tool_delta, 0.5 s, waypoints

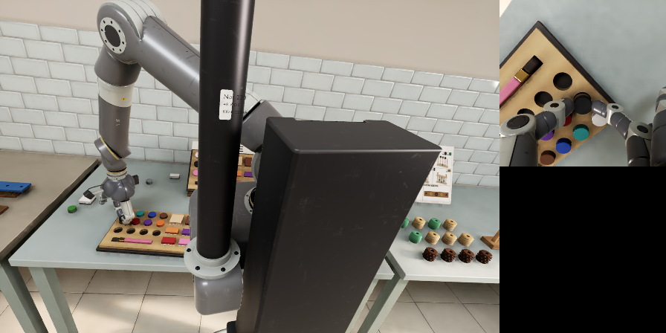R -386 641 712, -4 100 3, -70 -5 71, 24, tips 0 -25 175, 30 113 167, 0 23 178, -30 110 167. Base. Camera 689, 5 48 88, 99 -11 0

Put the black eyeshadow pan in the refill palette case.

R499499503500500500485t500502499i500504497m500496499r500500500
